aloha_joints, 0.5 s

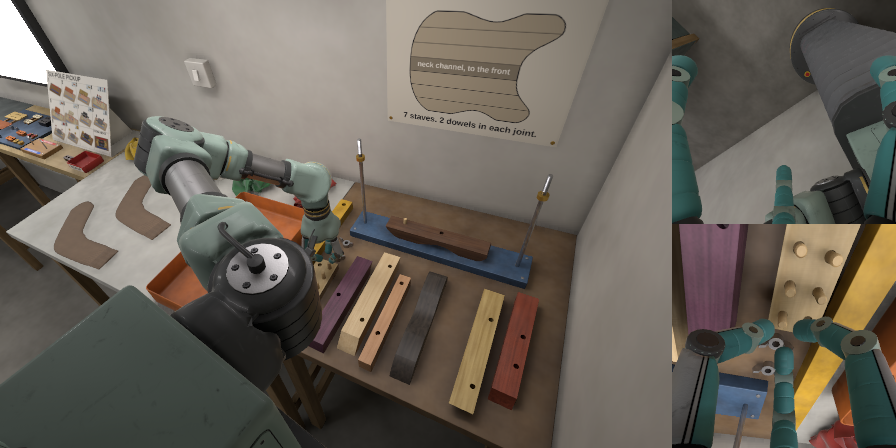R joints 93 15 126 108 83 64 43, 285 -535 74, 0 0 -100, 99 -11 0, 20, tips 0 -18 147, 15 9 146, -15 9 146. L joints 129 40 -82 112 -100 137 -61, 340 178 532, 0 0 -100, 0 -100 0, 142, tips 0 82 147, 71 -41 147, -71 -41 147. Torso joints 472. Base. Camera -165 -105 787, 49 -52 -70, -80 -59 -11
[2.252, 0.702, -1.430, 1.951, -1.744, 2.387, -1.068, 1.00, 0.000, 0.082, 0.147, 0.071, -0.041, 0.147, -0.071, -0.041, 0.147, 1.620, 0.267, 2.194, 1.888, 1.446, 1.117, 0.750, 0.14, 0.000, -0.018, 0.147, 0.015, 0.009, 0.146, -0.015, 0.009, 0.146, 0.472, 0.000, 0.000, 0.000]

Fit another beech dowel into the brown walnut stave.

[2.252, 0.702, -1.430, 1.951, -1.744, 2.387, -1.068, 1.00, 0.000, 0.082, 0.147, 0.071, -0.041, 0.147, -0.071, -0.041, 0.147, 1.607, 0.269, 2.201, 1.876, 1.453, 1.117, 0.755, 0.14, 0.000, -0.018, 0.147, 0.015, 0.009, 0.146, -0.015, 0.009, 0.146, 0.472, 0.000, 0.000, 0.000]
